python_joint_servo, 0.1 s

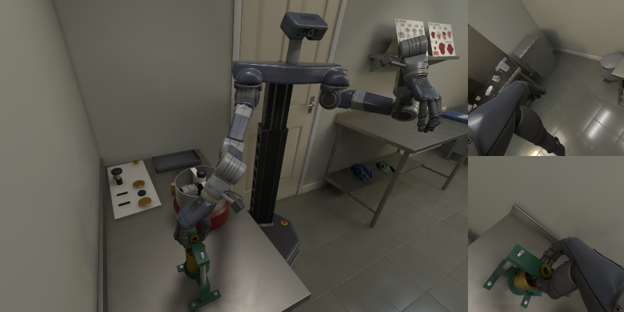R joints 20 62 -16 45 -17 -86 58, 656 -445 203, 0 0 -100, 34 -94 0, 29, tips 15 25 124, 23 69 126, 5 69 125, -10 43 55, -22 42 51. L joints 47 95 -39 94 70 -113 35, 488 253 498, 0 0 -100, -100 0 0, 96, tips 15 12 123, 21 -106 124, 4 -106 125, -13 -107 122, -28 -104 102. Torso joints 649. Base. Camera 1101 -406 734, -86 12 -49, 12 99 4
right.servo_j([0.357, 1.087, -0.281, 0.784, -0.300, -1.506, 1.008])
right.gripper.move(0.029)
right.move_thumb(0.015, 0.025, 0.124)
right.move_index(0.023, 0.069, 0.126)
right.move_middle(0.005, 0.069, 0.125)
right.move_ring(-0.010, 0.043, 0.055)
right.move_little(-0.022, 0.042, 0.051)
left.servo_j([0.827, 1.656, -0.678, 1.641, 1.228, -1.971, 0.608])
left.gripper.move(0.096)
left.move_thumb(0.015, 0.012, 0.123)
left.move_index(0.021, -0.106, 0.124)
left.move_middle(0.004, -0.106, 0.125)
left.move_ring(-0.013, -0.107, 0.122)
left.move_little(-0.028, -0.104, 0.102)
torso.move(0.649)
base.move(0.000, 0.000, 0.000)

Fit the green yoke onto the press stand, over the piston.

right.servo_j([0.357, 1.089, -0.280, 0.785, -0.300, -1.510, 1.007])
right.gripper.move(0.033)
right.move_thumb(0.015, 0.023, 0.124)
right.move_index(0.023, 0.072, 0.125)
right.move_middle(0.006, 0.072, 0.125)
right.move_ring(-0.010, 0.043, 0.056)
right.move_little(-0.021, 0.042, 0.050)
